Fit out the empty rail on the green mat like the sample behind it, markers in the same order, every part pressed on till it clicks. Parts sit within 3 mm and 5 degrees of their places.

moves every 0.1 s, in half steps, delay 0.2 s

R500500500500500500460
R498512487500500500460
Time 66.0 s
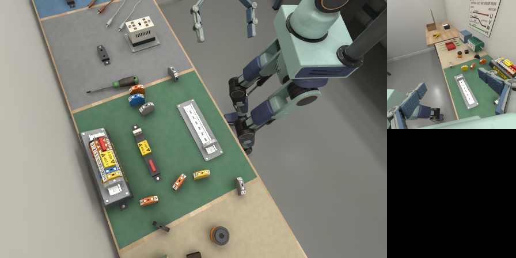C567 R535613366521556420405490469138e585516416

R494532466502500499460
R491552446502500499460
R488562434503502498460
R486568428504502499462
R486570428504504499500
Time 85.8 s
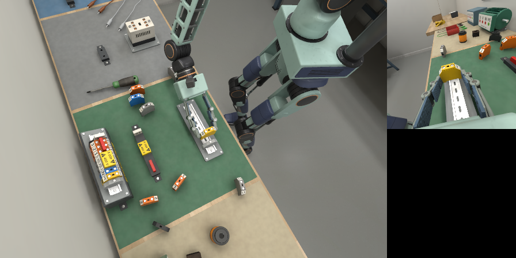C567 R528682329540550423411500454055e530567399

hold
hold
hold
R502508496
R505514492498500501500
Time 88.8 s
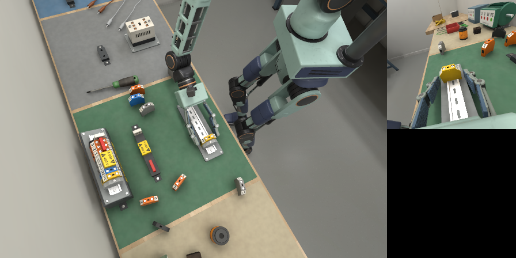C567 R529689326540549423412500453070e528573398

hold
hold
R495474508500500500510
R488446518503500501500
R470432531510502505500
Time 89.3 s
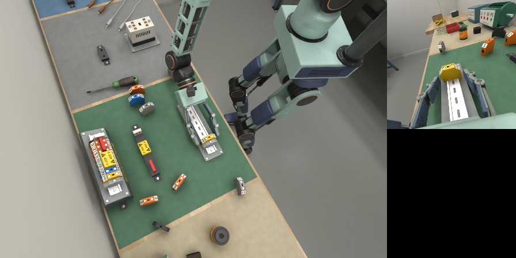C567 R529687327540549423411500454072e528571399

R451436539519502511500
R431456545526502514500
R418482546528502513500
R408494546530504514500
R410498545531504515500
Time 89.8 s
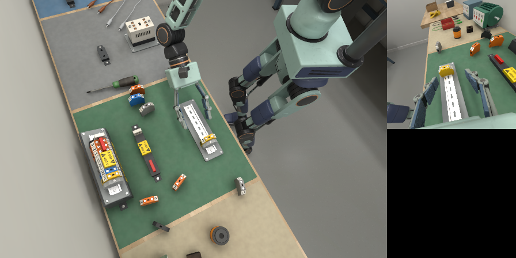C567 R514673338533566433410499455080e537554397

R411500544533504517500
R413504542533504514500
R413504542533504514500e508510457
R415504541531504515500
R413502542531504515500
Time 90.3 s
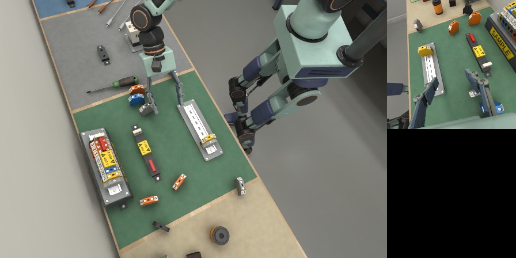C567 R490674350521587455409501459080e540554388

R408504546533504514500
R413504542530504514500
R420504538525504512500
R445504529514502507500
R468504516508502505500
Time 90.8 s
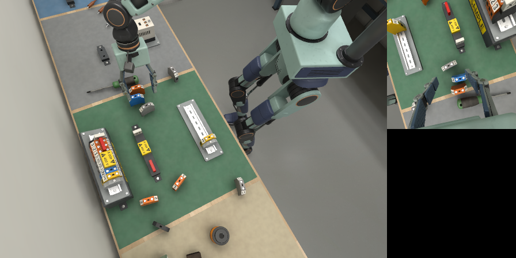C567 R467674361509598481407501462080e537563381

R487502509
hold
R500502500
hold
hold
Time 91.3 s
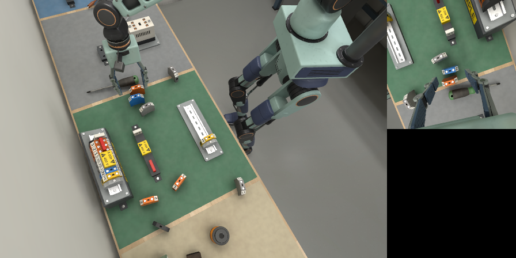C567 R462674364506599484407500463080e535566381

hold
R503518498
R504536495
R505550492497500499500
R505550492
R504538495
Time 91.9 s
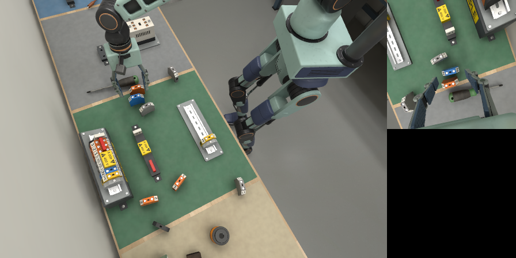C567 R463680363507598484407500463080e534569380

R502522496
R502510499
hold
hold
R500500500500500500463
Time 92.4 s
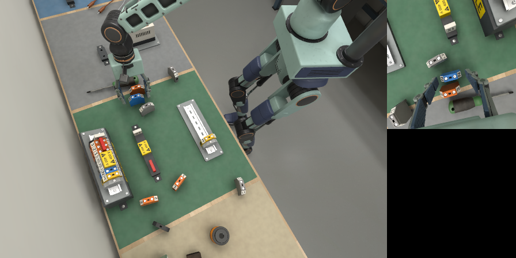C567 R464687362507598483407500463080e533572380

hold
hold
hold
hold
hold
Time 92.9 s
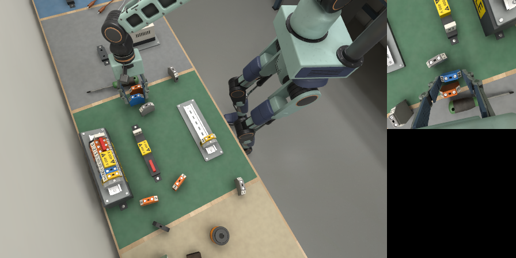C567 R464687362507598483407500463055e533572380

hold
hold
R500472500
R502444499
R510422493
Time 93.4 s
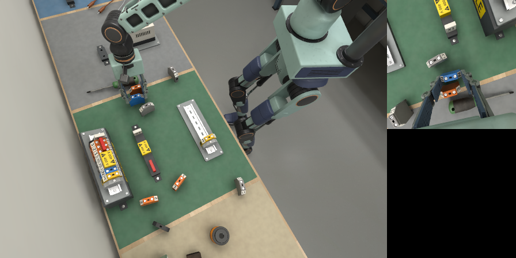C567 R464687362507598483407500463055e534571380

R526416488502498499500
R551438476502496499500
R574466464500496500500
R589486456500496500500e555442471
R591494457501496497500e552452471
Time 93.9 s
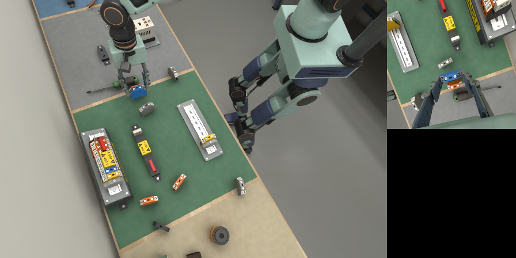C567 R472669358506598483408499461055e544554377

R588500459501496497500
R588502459499496498500
R590500458499496498500
R589498456502496499500
R587500458502496499500
